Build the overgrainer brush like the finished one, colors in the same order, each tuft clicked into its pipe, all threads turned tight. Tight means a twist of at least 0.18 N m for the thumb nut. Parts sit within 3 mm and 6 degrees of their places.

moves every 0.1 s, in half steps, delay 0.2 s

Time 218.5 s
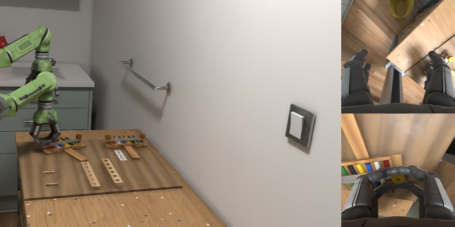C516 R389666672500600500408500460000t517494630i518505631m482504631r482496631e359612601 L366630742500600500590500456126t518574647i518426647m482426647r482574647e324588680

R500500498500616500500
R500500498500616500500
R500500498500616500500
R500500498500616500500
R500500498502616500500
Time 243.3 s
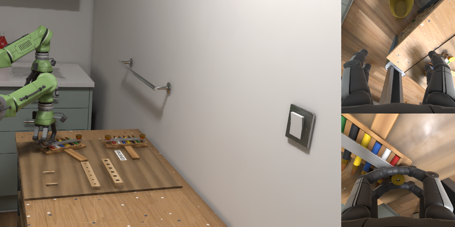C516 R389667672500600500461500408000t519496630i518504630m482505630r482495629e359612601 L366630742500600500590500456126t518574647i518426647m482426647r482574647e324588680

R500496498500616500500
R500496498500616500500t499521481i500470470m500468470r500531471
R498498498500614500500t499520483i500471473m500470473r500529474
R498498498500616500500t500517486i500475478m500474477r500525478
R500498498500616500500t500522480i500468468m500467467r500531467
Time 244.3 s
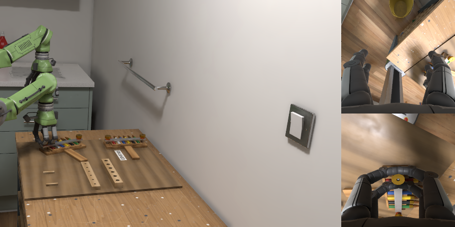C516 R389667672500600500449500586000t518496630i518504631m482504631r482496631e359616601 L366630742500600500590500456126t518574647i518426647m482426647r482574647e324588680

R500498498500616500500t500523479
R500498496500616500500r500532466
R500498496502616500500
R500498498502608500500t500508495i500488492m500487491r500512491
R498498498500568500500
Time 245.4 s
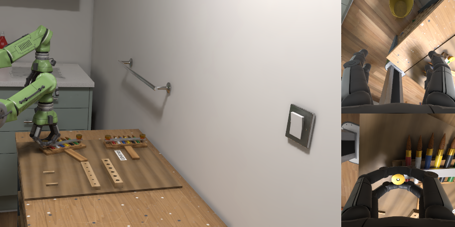C516 R389667672500600500576500565000t518496631i518504631m482504631r482496631e359617602 L366630742500600500590500456126t518574647i518426647m482426647r482574647e324588680

Rt500486500i500515500m500514500r500486500
Rt500486501i500515501m500514500r500485501
R500498496m500510500r500489501
Rt500497500i500504500m500504500r500495500
Rr500499500
Rt500501500
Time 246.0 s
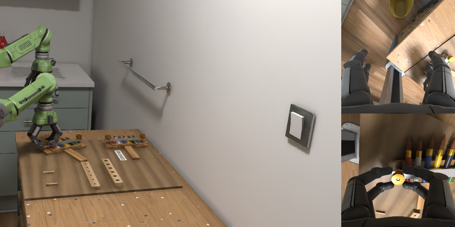C516 R389667672500600500576500565022t518481631i518519631m482519630r482481631e359617602 L366630742500600500590500456126t518574647i518426647m482426647r482574647e324588680

hold
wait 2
R511472495500472500500t500494500i500506500m500505500r500495500 L524508477500464500500t500494500i500506500m500506500r500494500
R525450489500440500500t500489500i500511500m500511500r500489500 L549518456500430500500t500489500i500511500m500511500r500489500
R536464484500414500500t500489500i500511500m500511500r500489500 L561520449500418500500t500489500i500512500m500512500r500488500
R544492481500398500500 L561520453502416500500t500491500i500511500m500511500r500489500e521528492
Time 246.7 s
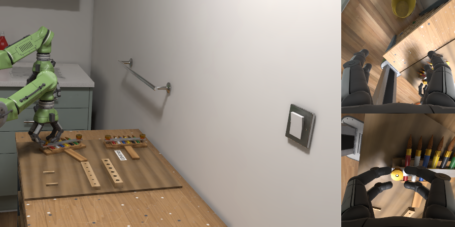C516 R392662671500600500560500580032t518476631i518524631m482523631r482476631e360616602 L371632737500600500598500481120t518568647i518432647m482432647r482568647e326591679

R546504483500392500500e512492499 L559520455500418500500t500493500i500511500m500511500r500489500e521516492
R544506483500392500500e520490502 L557520457500418498500t500495500i500511500m500511500r500489500e523516493
R544506483500390500500e520488500 L556522459500416498500t500495500i500511500m500511500r500489500
R544504483500390500500e512494501 L556520461500416498500t500494500i500511500m500511500r500489500e528520497
R544506483500392498500 L554520462500418500500t500492500i500511500m500511500r500489500
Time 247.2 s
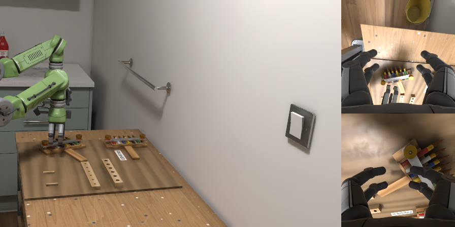C516 R404662667499600500464499593046t518469631i518531631m482531631r482469631e366613601 L388638726500600500582500557091t518556647i518449647m482449647r482551647e332598677

R546506483500390498500e520484502 L552520464500416500500t500491500i500512500m500512500r500488500
R546504483500390500500e522480501 L550518466502416498500t500491500i500512500m500512500r500488500
R544504481500392500500e522484499 L548518466502416498500t500491500i500512500m500512500r500488500
R542504481502392498500e522486499 L546520466500416498500t500492500i500505500m500505500r500495500
R544504483502390498500 L544518467500418498500t500490500i500505500m500505500r500495500
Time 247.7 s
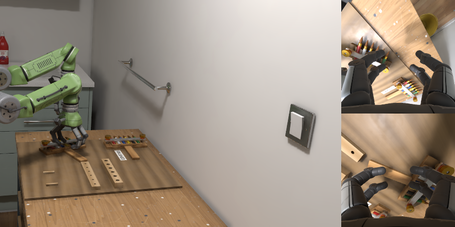C516 R417664662499600500401499516046t518469631i518531631m482531631r482469631e371610601 L403644716500600501517499599060t518543647i518466647m482466647r482534647e340604676

R544506483500390498500 L542520465500418498500t500495500i500502500m500502500r500498500
R540504483500398500500 L540520465500418498500t500489498i500519495m500519495r500481495
R525502489500438500500 L538520465500418500500t500498500i500501500m500501500r500499500
R507498495502480498500 L537518468500420500500t500495499i500504499m500504499r500496499
L531516468500430498500t500499501i500492502m500492502r500508502
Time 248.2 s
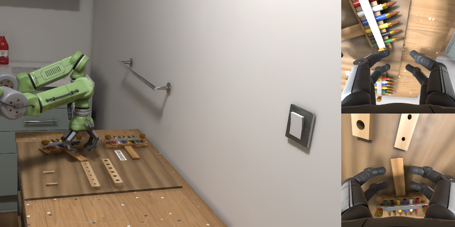C516 R428666659499600500426499433046t518469631i518531631m482531631r482469631e377606601 L415650708499600500443499582035t518530646i518479645m482479645r482521645e348609675

R498498498500500500500 L521510473500444498500t500498500
L510504485500468498500
L501500494500490498500
hold
L498500498500500500500
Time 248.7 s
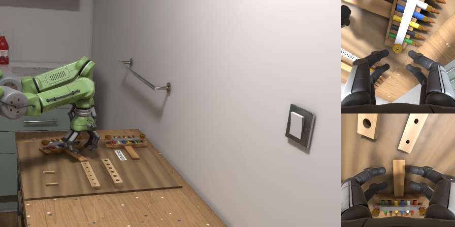C516 R428666659500600500427500432046t518469631i518531631m482531631r482469631e377606601 L420653702500600500414500551041t518529646i518472647m482472647r482528647e351611673

hold
R498500496
R498512496
R498524496500502500500
R498530496
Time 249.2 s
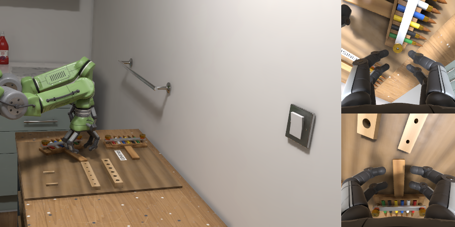C516 R428667659500600500427500432046t518469631i518531631m482531631r482469631e377606601 L420654702500600500414500551041t518529646i518472647m482472647r482528647e351611673

R498530496
R498526496
R498520496
R498510496
hold
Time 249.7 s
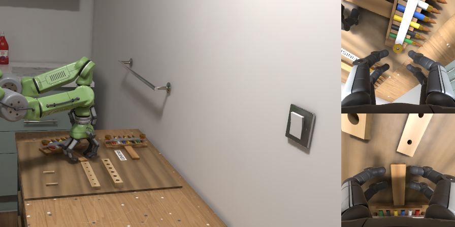C516 R428675658499600500426499433046t518469631i518531631m482531631r482469631e377608601 L420654702500600500414500551041t518529646i518472647m482472647r482528647e351611673

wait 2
Rt500504500i500494500m500494500r500506500
Rt500509500i500489500m500489500r500512500
Rt500511500i500488500m500488500r500512500
Rt500501499i500499499m500499499r500501499
Rt500502498i500497497m500497497r500503497
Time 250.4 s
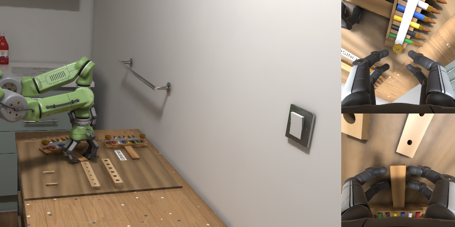C516 R428675658500600500426500433033t518475631i518524631m482524631r482476631e376608600 L420654702500600500414500551041t518529646i518472647m482472647r482528647e351611673

Rt500504497i500492495m500492495r500508495
Rt500507497i500489495m500489495r500511494
Rr500510495
Ri500491497r500510496
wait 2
L500512498500494500500
L500526498500488500500
L500532498500490500500
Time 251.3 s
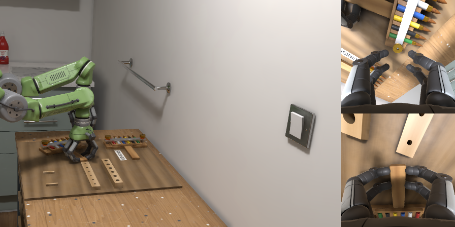C516 R428675658500600500426500433027t518478630i518521629m482521629r482478629e376608601 L420654702500600500414500551041t518529646i518472647m482472647r482528647e351611673

L498532498502494500500
L498526498
L498520498
L498510498
hold
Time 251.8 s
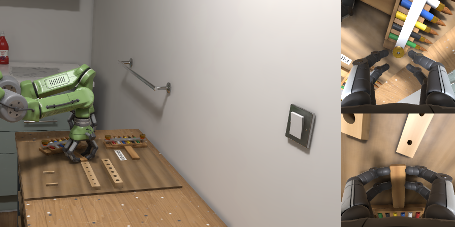C516 R428675658500600500426500433027t518478630i518521629m482521629r482478629e376608600 L421662703500600500411499545041t518529646i518472647m482472647r482528647e350614673

hold
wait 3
L498496496
hold
hold
hold
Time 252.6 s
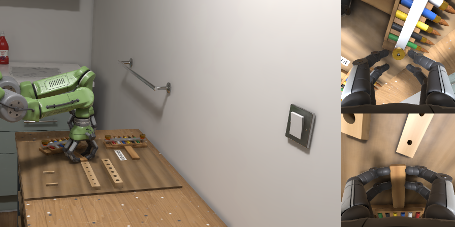C516 R428675658500600500426500433027t518478630i518521629m482521629r482478629e376608601 L420663702500600501411500545041t518529646i518472647m482472647r482528647e350614672

L498498498500498500500t500495500i500505500m500505500r500495500
hold
Lt500495500i500505500m500505500r500495500
L500498498500502500500t500495500i500505500m500505500r500495500
Lt500496500i500505500m500505500r500495500
L498498496500500500500t500496500i500505500m500505500r500495500
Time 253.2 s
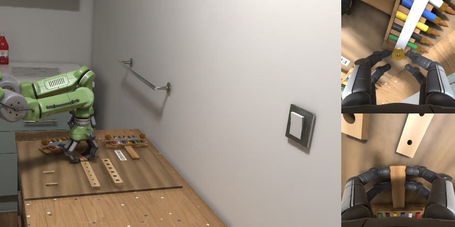C516 R428675658500600500426500433027t518478630i518521629m482521629r482478629e376608601 L420663702500600500410499544031t518523646i518476647m482476647r482524647e350614672

Lt500495500i500505500m500505500r500495500
Lt500501500i500505500m500505500r500495500
Lt500501500i500501500m500505500r500494500
Lm500506500r500494500
Lm500506500r500494500
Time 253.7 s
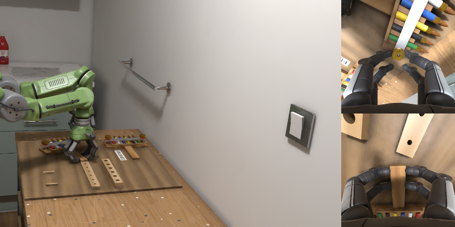C516 R428675658500600500426500433027t518478630i518521629m482521629r482478629e376608600 L420663702500600500411499545023t518520647i518481647m482484647r482516647e350614672

Lm500506500r500494500
Lm500506500r500494500
Lm500506500r500494500
Lt500492497i500513495m500511495r500489495
Lt500476489i500535481m500530479r500470479
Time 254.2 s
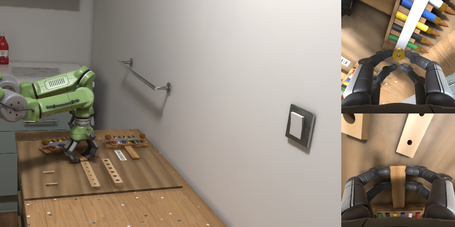C516 R428675658500600500426500433027t518478630i518521629m482521629r482478629e376608600 L420663702500600500411499545024t518521647i518481647m482492647r482508647e350614672

Lt500464479i500549464m500544460r500456460
Lt500461475i500552458m500546455r500454455
L500496498500504498500m500546456r500454456
L502496496500526498500
L505496493500554500500
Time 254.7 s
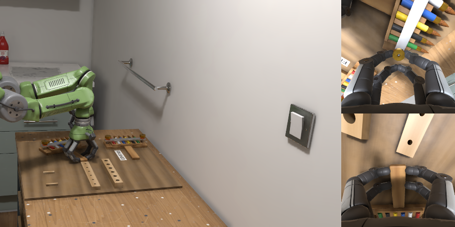C516 R428675658500600500426500433027t518478630i518521629m482521629r482478629e376608600 L420664702500600500411500546018t518518645i518484646m482496645r482504645e350614672

L509496491500578502500
Ri500491496m500492497 L509496487500592500500
L506496485500598500500
L502498484500598500500
R498498498 L500498486500582500500
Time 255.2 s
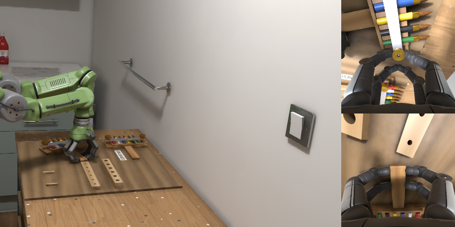C516 R428675658500600500426500433027t518478629i518521629m482521629r482478629e376608600 L423663700500600500465500594017t519517645i518484646m482496645r482504645e351612672

L499498488500562500500
L497496488500554500500
L497496488500552500500
L497498490500550500500
L495498491500552500500
